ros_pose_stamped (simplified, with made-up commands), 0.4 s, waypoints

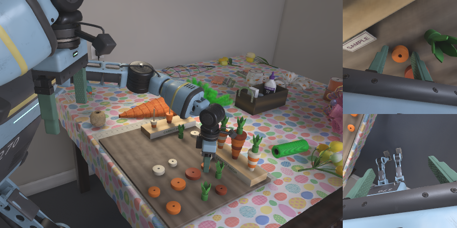R 378 -210 455, 0 0 -100, 0 -100 0, 110. L 660 252 31, 0 -1 -100, 3 -100 1, 47. Base. Camera 610 -663 704, -9 88 -46, 99 12 5
right_pose: {position: {x: 0.3778, y: -0.2096, z: 0.4546}, orientation: {x: -1.000, y: -0.001, z: 0.002, w: 0.001}}
right_gripper: {position: 0.1100}
left_pose: {position: {x: 0.6597, y: 0.2521, z: 0.0306}, orientation: {x: 1.000, y: 0.013, z: -0.002, w: 0.003}}
left_gripper: {position: 0.0473}
base: {forward: 0.0000, left: 0.0000, turn_left: 0.000}

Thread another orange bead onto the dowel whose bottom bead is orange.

right_pose: {position: {x: 0.3778, y: -0.2096, z: 0.4545}, orientation: {x: -1.000, y: -0.001, z: 0.002, w: 0.001}}
left_pose: {position: {x: 0.6597, y: 0.2523, z: 0.0307}, orientation: {x: 1.000, y: 0.013, z: -0.002, w: 0.003}}
left_gripper: {position: 0.0233}
